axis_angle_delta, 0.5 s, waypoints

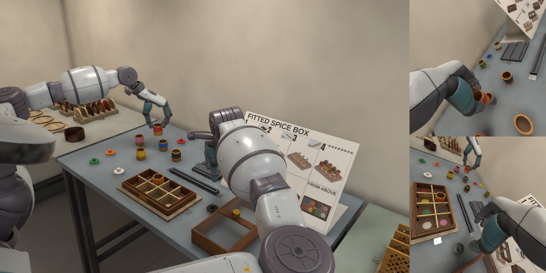R 744 174 944, 0 1 -100, 45 89 1, 52, tips 21 22 154, 34 94 155, 9 94 155. L 751 653 934, 1 2 -100, -96 29 -1, 34, tips 21 -30 153, 30 -83 155, 5 -85 154. Base. Camera 238 -608 1511, 47 77 -43, 86 -51 1

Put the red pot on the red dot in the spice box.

right position: 0.0 0.0 0.0; rotation: -0.63 -0.77 -0.11 0.1; gripper: 5.2; thumb: 0.0 0.0 0.0; index: 0.0 0.0 0.0; middle: 0.0 0.0 0.0
left position: -12.3 -15.5 -0.1; rotation: -0.08 0.01 -1.00 6.9; gripper: 1.9; thumb: 0.1 -0.9 -0.1; index: 0.0 0.6 -0.1; middle: 0.0 0.3 -0.1
base: 0.0 0.0 0.0
